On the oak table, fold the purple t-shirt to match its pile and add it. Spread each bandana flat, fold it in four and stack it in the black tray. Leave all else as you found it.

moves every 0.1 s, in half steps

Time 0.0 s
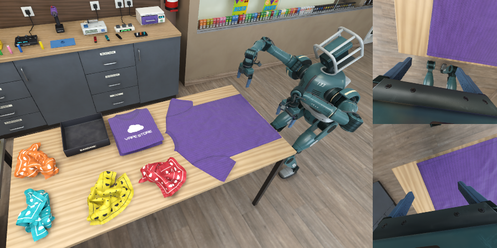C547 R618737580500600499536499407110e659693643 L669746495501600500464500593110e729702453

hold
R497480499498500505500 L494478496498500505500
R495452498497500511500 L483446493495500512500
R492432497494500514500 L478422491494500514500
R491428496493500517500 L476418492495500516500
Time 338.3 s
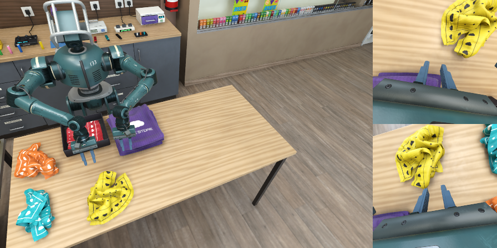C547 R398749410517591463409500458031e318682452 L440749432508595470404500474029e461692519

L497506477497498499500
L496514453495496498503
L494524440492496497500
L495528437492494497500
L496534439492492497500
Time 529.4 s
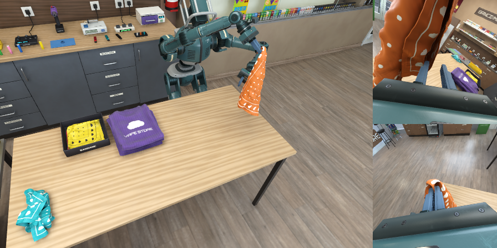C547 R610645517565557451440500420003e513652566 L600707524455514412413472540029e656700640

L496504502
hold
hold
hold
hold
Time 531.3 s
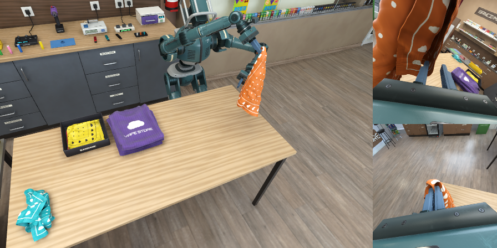C547 R610645517565557451440500420003e513652566 L599709523455514412413472540029e655702639

L498512496
L497512495
L499510494
L501506497
hold
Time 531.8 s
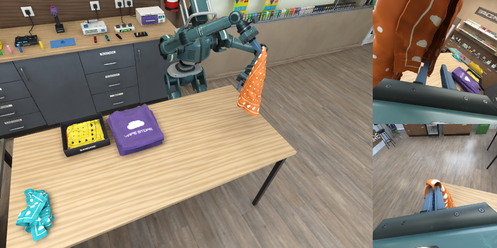C547 R610645517565557451440500420003e513652566 L599712522455514412413472540029e655704638

L500502500501500502493
hold
hold
hold
L500500500499500498495
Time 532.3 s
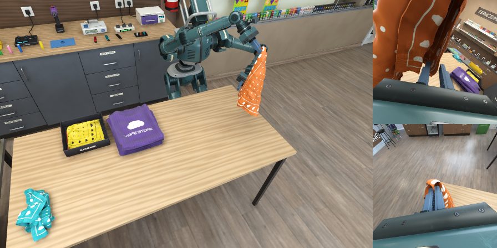C547 R610645517565557451440500420003e513652566 L599712522455514412413471539018e655704638

L502500499
hold
hold
hold
L500500500501500502494
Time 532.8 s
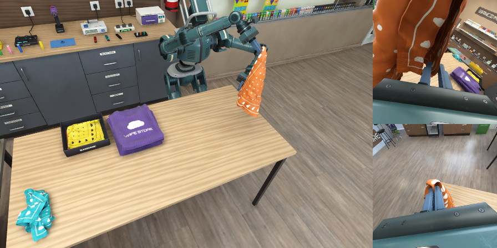C547 R610645517565557451440500420003e513652566 L599712522455514412413471540013e655703638

hold
L502500499
hold
L500500500499500498496
L501500502
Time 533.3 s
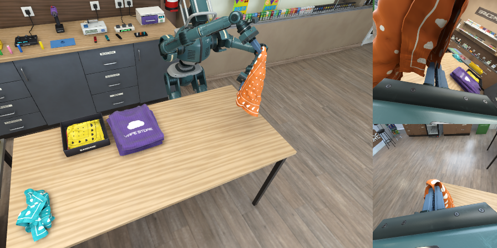C547 R610645517565557451440500420003e513652566 L599712521455514412413471539004e655703638

hold
L502500499
hold
hold
hold
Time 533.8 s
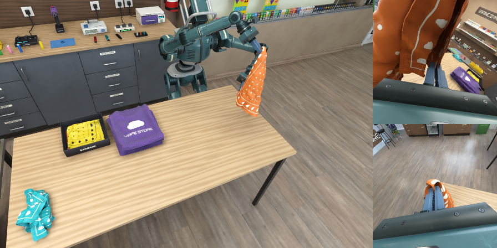C547 R610645517565557451440500420003e513652566 L600712521455514412413472539004e655702638

L500500500500500500495
hold
hold
hold
hold
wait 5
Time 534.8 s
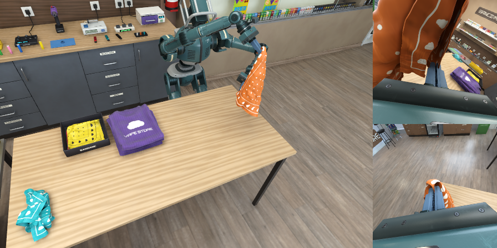C547 R610645517565557451440500420003e513652566 L600712521455514412413472540002e655702638

R493500499504504498500 L502500508502502495500
R483500498507510496500 L504500516501504488500e506470512
R476498497509512495500 L506498520500504487500e508480516
R475500499511512495500 L506498520501504484500e508496516
R473502500512514496500 L506498520500506482500e506498517
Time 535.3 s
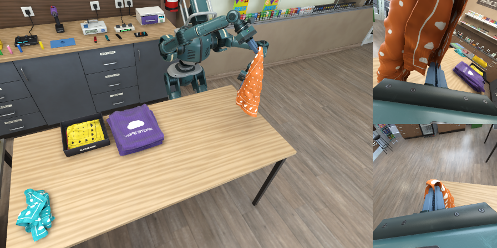C547 R605645517563559449433508426003e509652565 L601712526454520413411481542002e656698641

R472502499512514496500 L505496522501506484500
R471502501511514495500 L504496525500506482500
R470504502512516494500 L506494524502506481500
R467504501513518495500 L506492524501506479500
R465504502513518495500 L505492527501506479500
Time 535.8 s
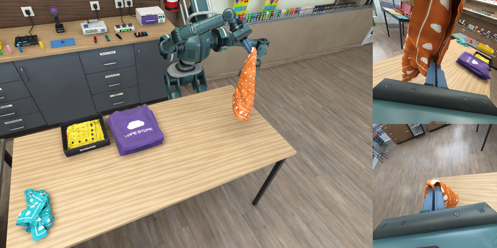C547 R596645517557562447423519439003e502650562 L602710532454528416412497547002e658697646

R464504505515518494500e469492500 L506492529501506479500
R462504506514518493500 L507490528501506479500
R461506507512518494500 L506488529505506479500
R458508506515520494500 L506488529509506482500
R454508508515520494500 L507484530512506485500
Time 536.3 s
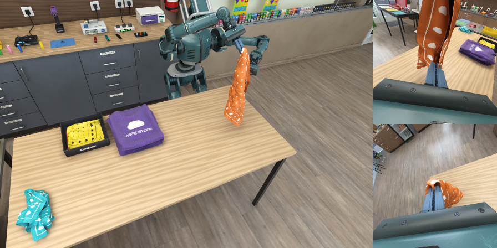C547 R585647519552566446415531457003e493648561 L604707540455541420416510553002e659693652

R451510510514520493500 L509482531512506485500
R447514511514522493500 L509476531514506484500
R446514512515522494500 L509474531514506484500
R446516517517522494500 L510472533513506482500
R447518519516524492500 L508472534513506482500e496472506
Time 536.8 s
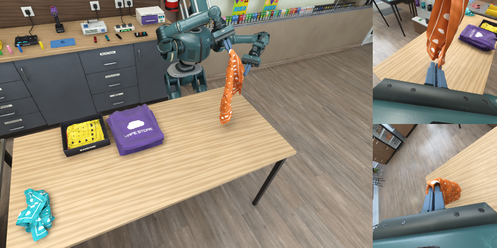C547 R571651522545570445411542480003e481647560 L607700549458557429421515559002e658688655

R445518519515524494500 L506470533513506482500e496468505
R448518522517522494500 L506470533514506484500
R452518525516522492500 L504470534514506484500
R453520526515524494500 L502472535513506482500
R459520530515522494500 L500474536515506481500
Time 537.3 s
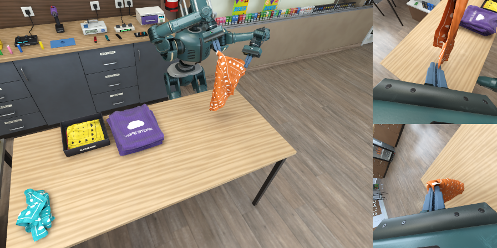C547 R557656529538576447413548506003e469648560 L608692559465572440427519566002e657680655

R463520533515522494500 L496474536515506481500
R466522533515522494500 L493474535515506481500
R466524535515520494500 L494476537515506481500
R467526537514520497500 L493476539515508481500
R468526539514520497500e477496512 L492476540515508481500
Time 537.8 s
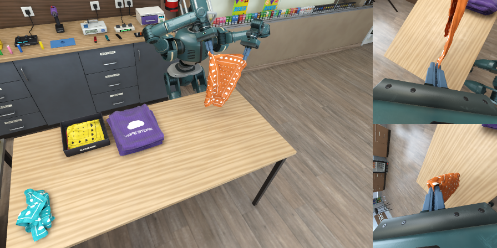C547 R548663539532581451419550529003e462649561 L606685569475585453435522573002e654673653

R469526541514520497500 L490476541515508481500e484464495
R469526541513520495500 L490476541513508482500e483464498
R469524541513520495500 L489478539513506482500e482462500
R471522540514518497500 L487482540516506483500e483466498
R474520541513518498500 L485484541516508483500e484470495
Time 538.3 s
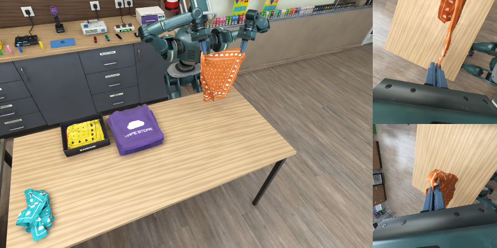C547 R540669550526586456428548550003e455649563 L602679581488593467444521580002e650663652

R475518540513518498500 L486488539514508484500e485474497
R475514540512518496500 L486490539512506485500
R477510539512516496500 L483492538511504486500
R477508539511516499500 L483494538508504489500
R479508538510516502500 L485496537507504492500
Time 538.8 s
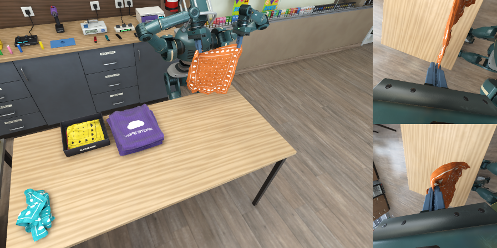C547 R533673561522589461438544565003e452648566 L598676591498597476451520585002e646657651

R481508537510514502500 L485496537507504492500
R480506535508512503500 L483496538507504492500
R479504533507512501500 L483496536505504493500
R482504534507512501500 L484498535505504493500
R484504531507512501500 L486498534505504493500
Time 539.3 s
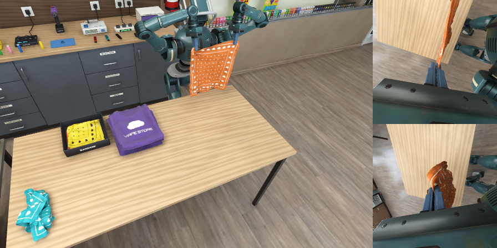C547 R528674571518592466446538575003e450646568 L593676601504598481456519588002e644654652

R484504531507512501500 L488500533504504494500e493488513
R483502529507510501500 L487500531504502495500e494488514
R486500525507510501500 L488500529504502495500
R492500515 L493500517
hold
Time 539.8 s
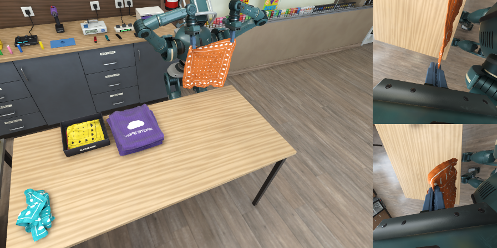C547 R525675577515594469453534581003e448645571 L590675607508598484458518589002e643651654

hold
hold
hold
hold
hold
